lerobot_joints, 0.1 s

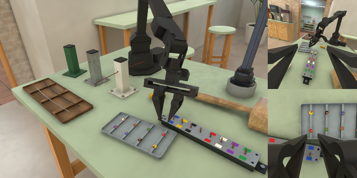R joints 56 24 92 164 -50 51, 379 -84 58, 32 9 -94, 23 -97 -1, 24. L joints 16 -5 141 106 69 49, 327 202 204, 17 -98 -7, -98 -17 10, 66. Camera 758 180 419, -61 -62 -50, -69 72 -5
{"right_j1.pos": 55.5, "right_j2.pos": 23.6, "right_j3.pos": 91.9, "right_j4.pos": 163.6, "right_j5.pos": -50.3, "right_j6.pos": 50.9, "right_grip.pos": 36, "left_j1.pos": 16.3, "left_j2.pos": -5.2, "left_j3.pos": 140.5, "left_j4.pos": 106.2, "left_j5.pos": 69.1, "left_j6.pos": 48.6, "left_grip.pos": 100}

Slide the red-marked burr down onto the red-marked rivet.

{"right_j1.pos": 55.5, "right_j2.pos": 24.3, "right_j3.pos": 91.5, "right_j4.pos": 163.5, "right_j5.pos": -50.4, "right_j6.pos": 50.9, "right_grip.pos": 36, "left_j1.pos": 16.3, "left_j2.pos": -5.2, "left_j3.pos": 140.5, "left_j4.pos": 106.2, "left_j5.pos": 69.1, "left_j6.pos": 48.6, "left_grip.pos": 100}
